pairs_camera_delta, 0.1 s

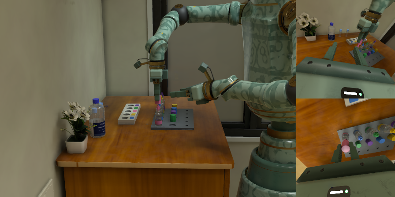R 39 -8 1568, 3 97 25, 11 -25 96, 24. L 110 -20 1360, -75 6 65, 63 -20 75, 52. Base. Camera 520, -2 -97 -25

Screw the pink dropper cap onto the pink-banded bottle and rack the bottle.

R: position x=+1 y=+8 z=+1 rotation rx=+0.0 ry=+0.0 rz=+0.1 grip=-10 | L: position x=+0 y=+0 z=+0 | base forward=+0 left=+0 turn_left=+0.0
